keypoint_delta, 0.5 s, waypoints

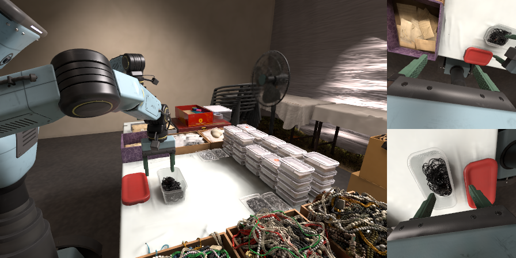R -124 356 619, -1 100 2, -95 0 -31, 80. L -238 192 811, 0 100 0, 32 0 -95, 110. Camera 449, 0 31 95, 100 1 0

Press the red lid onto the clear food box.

R407525502522500520467498496 L500500500
